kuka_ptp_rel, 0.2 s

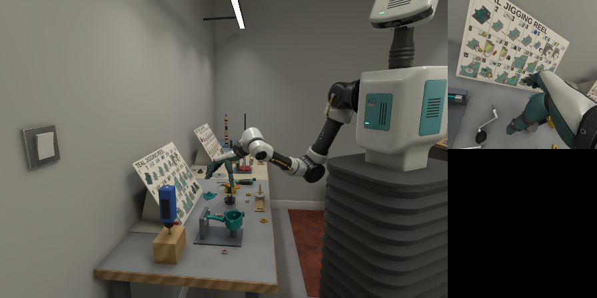R joints 4 21 117 -11 -87 56, 447 -390 950, 20 -2 -98, 62 -77 14, 96, tips 15 -12 123, 21 106 124, 4 106 125, -13 107 122, -28 104 102. Torso joints 390. Base. Camera 798 557 1300, -36 -91 -21, -93 37 -2

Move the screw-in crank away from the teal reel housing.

PTP_REL {A1 2.80, A2 -5.33, A3 -1.60, A4 -6.16, A5 -4.08, A6 2.66}
